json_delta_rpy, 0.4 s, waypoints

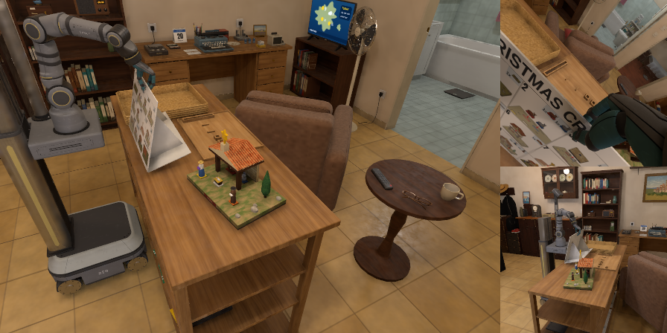R 377 -203 283, -23 1 -97, 97 -1 -23, 0, tips 12 34 104, 18 43 105, 3 44 104. Base. Camera 207 -1450 752, 39 72 -58, 89 -45 4

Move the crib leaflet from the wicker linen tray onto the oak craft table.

{"arm": {"position": {"x": 25.6, "y": -2.0, "z": -17.1}, "rotation": {"roll": 0.9, "pitch": 5.2, "yaw": 1.0}, "thumb": {"thumb_x": 1.3, "thumb_y": 28.9, "thumb_z": -16.9}, "index": {"index_x": -2.1, "index_y": -22.2, "index_z": -12.4}, "middle": {"middle_x": 1.0, "middle_y": -11.4, "middle_z": -6.5}}, "base": {"forward": 0.0, "left": 0.1, "turn_left": 0.0}}
